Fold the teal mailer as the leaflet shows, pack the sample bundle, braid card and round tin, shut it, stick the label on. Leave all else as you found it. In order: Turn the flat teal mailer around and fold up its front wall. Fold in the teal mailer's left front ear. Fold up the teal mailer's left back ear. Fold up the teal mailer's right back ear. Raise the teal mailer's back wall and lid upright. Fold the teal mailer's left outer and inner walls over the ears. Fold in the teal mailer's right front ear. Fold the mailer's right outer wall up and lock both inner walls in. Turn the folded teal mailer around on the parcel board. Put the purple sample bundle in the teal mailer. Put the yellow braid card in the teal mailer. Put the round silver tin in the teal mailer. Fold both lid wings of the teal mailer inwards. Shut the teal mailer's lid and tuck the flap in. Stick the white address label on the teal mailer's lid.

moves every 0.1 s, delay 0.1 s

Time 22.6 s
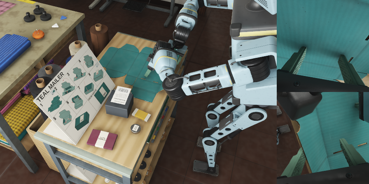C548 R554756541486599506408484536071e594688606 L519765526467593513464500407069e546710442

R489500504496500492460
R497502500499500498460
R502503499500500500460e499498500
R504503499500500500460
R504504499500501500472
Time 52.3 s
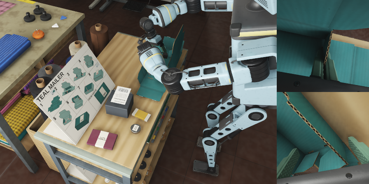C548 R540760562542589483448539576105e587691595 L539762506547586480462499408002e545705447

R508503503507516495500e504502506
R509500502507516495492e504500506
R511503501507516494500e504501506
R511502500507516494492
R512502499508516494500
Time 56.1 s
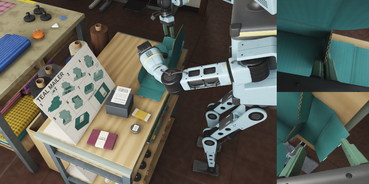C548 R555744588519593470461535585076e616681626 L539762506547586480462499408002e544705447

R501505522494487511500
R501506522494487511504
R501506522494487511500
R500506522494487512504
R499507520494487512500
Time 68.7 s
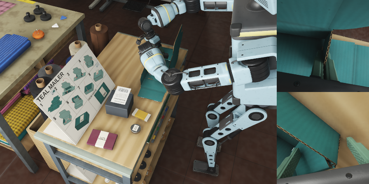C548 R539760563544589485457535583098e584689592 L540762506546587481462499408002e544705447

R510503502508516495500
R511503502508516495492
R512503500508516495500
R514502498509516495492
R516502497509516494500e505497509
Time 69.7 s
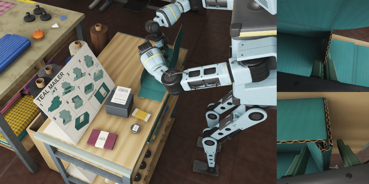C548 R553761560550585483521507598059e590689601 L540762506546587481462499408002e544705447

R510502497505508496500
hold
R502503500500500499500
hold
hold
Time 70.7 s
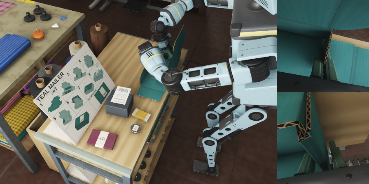C548 R560761558550584480537500593022e594688607 L540762506546587481462499408002e545705447

hold
R500502500499499499500
hold
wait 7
R499505501 L500508500499499501523
R499507502
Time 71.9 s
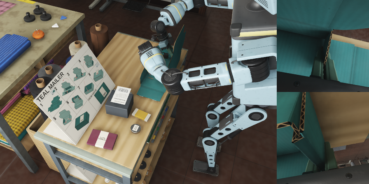C548 R560761559550584480538500593009e595688607 L540762506546587480462499408002e545705447

L500503501
L498497501
L491484503501500503500e494488498
L483470505503500505500e488474495
L480464505504499506500e488470495
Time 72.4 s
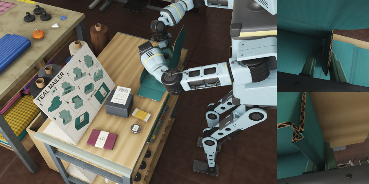C548 R560761559550584480538500593009e595688607 L539761506544588481463498407025e544704446

L479466504504499507493e491476495
L474474504504500510500e493481494
L468485502505500512492
L462492501506500514500
L460496500507500516490
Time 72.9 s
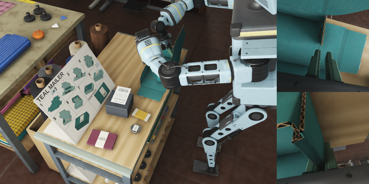C548 R560761559550584480538500593009e595688607 L525745508528595489463500407010e539691443

L459499499507500517500
L461501500506500515500
L471512501503500509500
L482524501501500502500
L489531501499500498500
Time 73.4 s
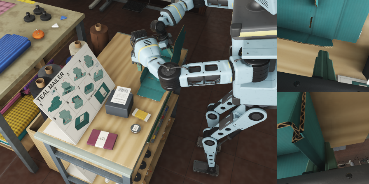C548 R560761559550584480538500593009e595688607 L505745507502600499464500407000e538689439

L491530500499500497500
L498525498499500497500
L507518495499500498500
L518511493e500504484
L525505491
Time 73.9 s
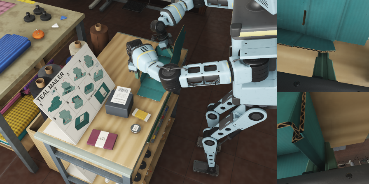C548 R560761559550584480538500593009e595688607 L504759506506600497463500407000e540695442

L529503493
L531504497
L529503506
L526503514
L522503521
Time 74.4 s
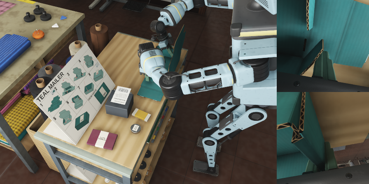C548 R560761559550584480537500593009e595688607 L519760504506600497463500407000e540698433

L516503526
L508503530
L500504532
L491503530
L485502526
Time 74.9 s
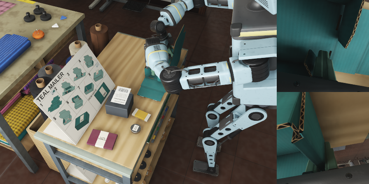C548 R560761559550584480537500593009e595688607 L526762518506600497463500407000e542700446

L488502515
hold
L498501501
hold
L500499499
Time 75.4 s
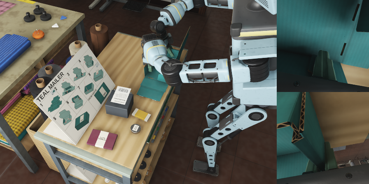C548 R560761559550584480538500593009e595688607 L523763525507600497463500407000e544699455

L511491492499500498500
L521483484498500496500
L522478480498500496500e492493476
L519475479498500496500e492490476
L511471479499500497500
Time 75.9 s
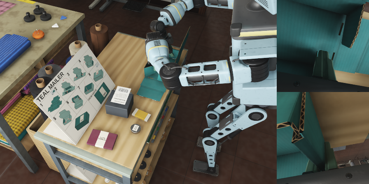C548 R560761559550584480538500593009e595688607 L531754518511599495463500407000e541697447

L502470476501500498500
L492482469506500496500
R500506501 L485496462511500494500
L482504458514500493500
R500505501 L483504459515500493500
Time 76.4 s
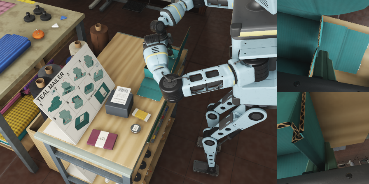C548 R560761559550584480538500593009e595688607 L529745502517598507463513408000e539694427

R500504501 L483507459514500494500
L484511460513500494500
R500503501 L484516462512500494500
R500500502 L484521463511500495500e516504469
R500490502 L486523465510500496500
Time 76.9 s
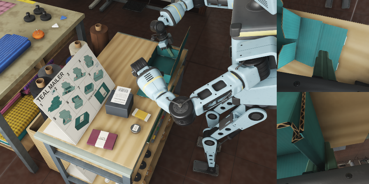C548 R560761559550584480537500593009e595688607 L520751479528591532466540415000e548699400

R499477501e499485503 L488523469508500496500
R499470499 L493526481505500498500
R500471499 L498528494
R500483500 L501520501
hold
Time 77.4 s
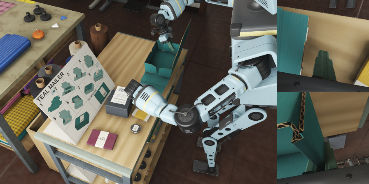C548 R560748559550584480537500593009e595682609 L516764468531586541468550420000e554703393

hold
hold
R500500500
hold
L502500504
L505500512
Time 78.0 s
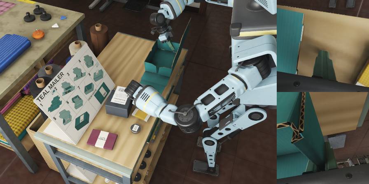C548 R560748560551584480537500593009e595681609 L516764469531586541468550419000e554704394

L507501517
L507501517
R500506500 L506499512
R500516500 L504497508
R500523499 L503495508
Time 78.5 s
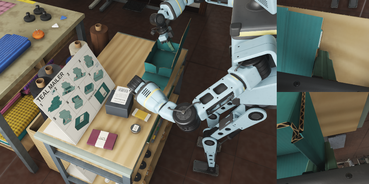C548 R560750560551584480537500593009e595682609 L519764476531586541468550419000e553705397

R500525498 L504494512
R500519498 L505493514
R500509499 L506493513
L506496513
L506504515
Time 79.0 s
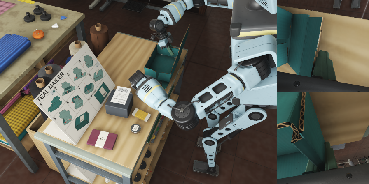C548 R560759560551584480537500593009e595687607 L521761482531586541468550419000e552705399

L506508515e497503509
L506508514
R500502499 L505501513
R499506498 L506491512
R499508498 L506485513500500500510
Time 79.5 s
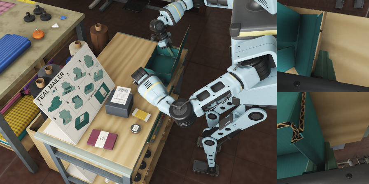C548 R560760560551584480537499593009e594688607 L524762490531586541468550420000e550706403

R500508499 L506483515
R500508499 L507486516499500500525
L508491518
L506497514
L503501507
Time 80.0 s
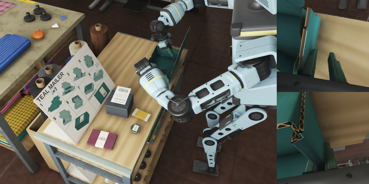C548 R560761560550584480537500593009e595688607 L527754497530586541468550419024e548704407

hold
hold
hold
L503497504500500499506
L505492508500500499515
L506489514
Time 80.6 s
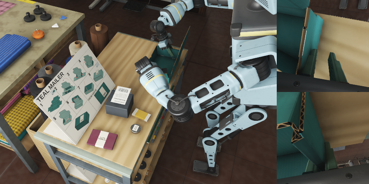C548 R560761560550584480537500593009e595688607 L528753498530586542469550419030e547705408

L505490517
L506494520
R500508499500499499500 L507497523500500500503e495498517
L509501526
L510505528501500499508
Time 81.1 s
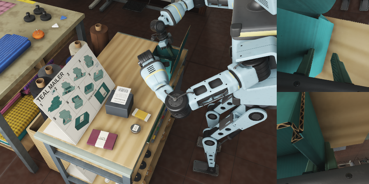C548 R560761560549584478538502593009e595689608 L531749505530587540469548418035e545703414

L512507524495502499500
L513505521489503500512
L512505519487503500500
R499501502499500500500 L499501502501500500500
L499501502503500499500
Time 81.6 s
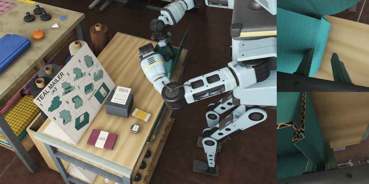C548 R560761562550584480538499592009e596688608 L531750507528593523468532411037e542700423

L501501503
hold
hold
L502502503501500499492
hold
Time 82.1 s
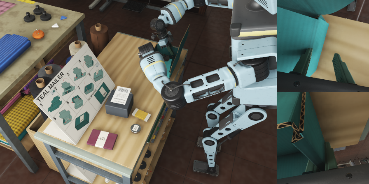C548 R560761563550584480539500592009e596688609 L530750507527593525468533411045e542700422

L501503501
hold
hold
hold
R500503497 L501499505506501499500
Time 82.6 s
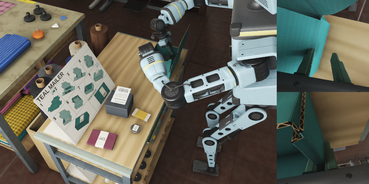C548 R560761563550584480539500592009e596688609 L530749508528592526468535412035e542700422

R500505497 L501495509512502498500
R500506497 L503494512514502497500
L505496514513501496500
L505498515
L506500516504500498507
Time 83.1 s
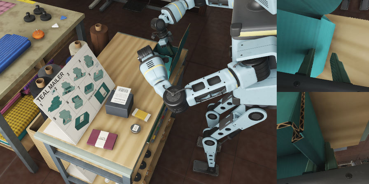C548 R560761564548584477539502592009e597688610 L530747510531586540468549419032e544703418

L508502517502501499500
R499506495 L509504518501501500500
hold
hold
L509502515
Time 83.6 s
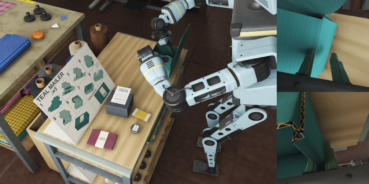C548 R560761565549585478540501592009e598688610 L530748512530587540469548418032e544704420

hold
hold
hold
hold
hold
hold
hold
hold
hold
L510501515
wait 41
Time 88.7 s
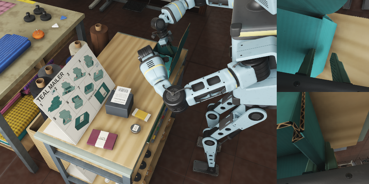C548 R561761565549585478540501592009e598688610 L530748512530587540469548418033e544704420

hold
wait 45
L504501502503502498505
L499502490503502498503
L494503481503502499500
L491502478502501499507
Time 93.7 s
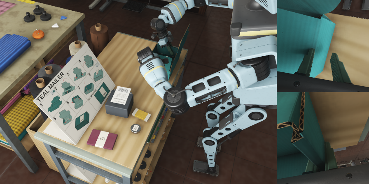C548 R560761564549585479539501592009e597688609 L530749509531586541468550419035e545704418

L493495485503500498500
L499488499504500498508
L504489512505501498500e499498503
L507495521506500497500e499502509
L509503523504500498500
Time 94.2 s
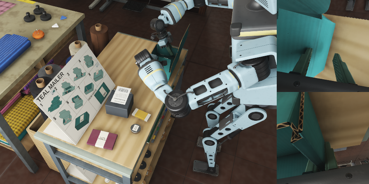C548 R559761562549585478538502592009e596688609 L529745507533582546469556423045e546704413

L510505521
L507503515
L503503506
hold
hold
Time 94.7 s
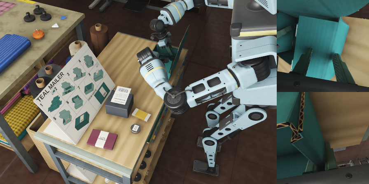C548 R559761562549585479538500592009e596688608 L532746515534580548469558425045e545706418

L500507501493499502500
L500512501486499505500
L500512501483500504500
L500509500483501502503
L501507500483502502500
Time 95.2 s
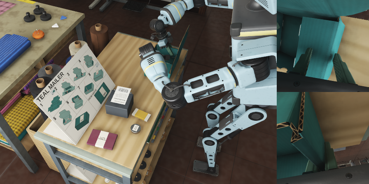C548 R559761562549585480538500592009e596688608 L532750515530590532467541415046e543703424

L501505501483502502500
L502505501483501501500
L502506501483501500500
L502510499484502497500
L503513498486502493497
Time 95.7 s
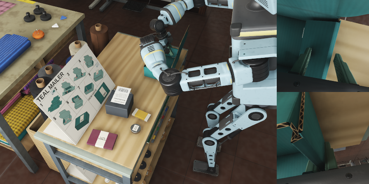C548 R559761562549585480538500592009e596688608 L533752515530595502465513407049e541698439

L504515497488501490500
L504517497489501487496
L504518496489501486500
L504516496490501488500
L503510498494501493500
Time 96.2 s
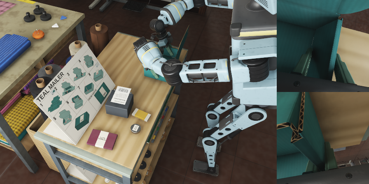C548 R559761562549585480538500592009e596688608 L535760513550585482464501407044e545700456

hold
hold
L500501500500500500500
L500501500500500500485
L499501498
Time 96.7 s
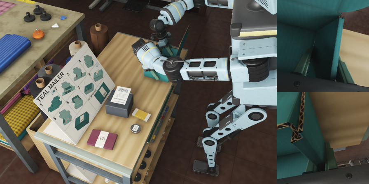C548 R559761562549585480538500592009e596688608 L535762513553582479463500407043e547700462

L498500497500500500478
L499499497
L499499497499500500490
L499500497499500500491
L498500497499500499492
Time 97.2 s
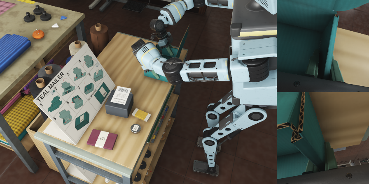C548 R559761562549585479538500592009e596688608 L535761511553582480464500407014e546701459

L499500498499500499494
L500500499499500500495
L500499500499500500495
L499500500499500500495
hold
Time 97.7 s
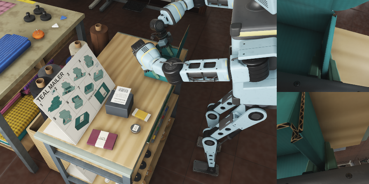C548 R559761562549585479538501592009e596688608 L535761511553582479463500407009e546701459

hold
hold
R503508502500500499507 L500504500500500499507
R503510502 L500508500
R503512502 L500510500
R503514501 L500513499
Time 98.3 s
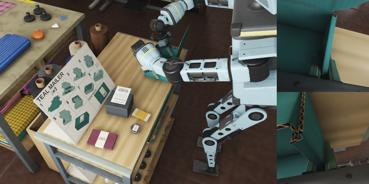C548 R559761562549585480538500592010e596688608 L534762511553582479463500407009e546701459

R503515501 L500516499
R504516501 L501518499
R504515501
hold
hold
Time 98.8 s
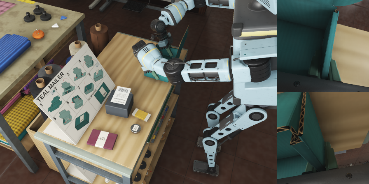C548 R559763562546587481538500592010e596689608 L534764511550585481463500407009e546701459

R505513501498500495500
R505513501498500495520 L503514498497499495509
hold
hold
L503513498
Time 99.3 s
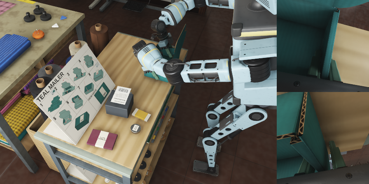C548 R559763562545587481538501593030e596689608 L534764511549585481463500407010e546701458

hold
hold
R506501502499499492500 L504508498497500493490e504501508
R506489503499498491505 L506503497e502499505
R498477504 L506502498
